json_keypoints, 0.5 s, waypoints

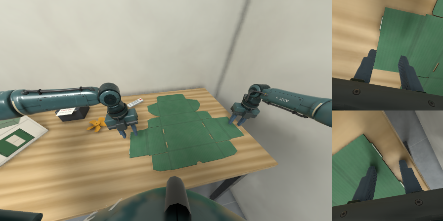R 575 -354 15, 1 11 -99, -9 -99 -11, 40. L 412 188 76, 3 -10 -99, 28 -96 10, 40. Base. Head 4 40. Camera 114 6 474, 76 5 -65, 7 -100 0
{"right": {"points": [573.4, -366.6, 134.4, 577.4, -324.3, 18.3, 572.0, -383.5, 11.9]}, "left": {"points": [409.2, 199.5, 195.0, 420.4, 159.3, 78.6, 403.9, 216.3, 72.6]}, "base": [0.0, 0.0, 0.000], "head": [0.069, 0.702]}

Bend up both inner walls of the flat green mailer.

{"right": {"points": [573.3, -366.8, 126.3, 577.4, -324.4, 10.2, 572.0, -383.6, 3.8]}, "left": {"points": [410.2, 206.6, 141.1, 421.6, 166.4, 24.7, 405.0, 223.5, 18.7]}, "base": [-0.1, 0.2, 0.000]}
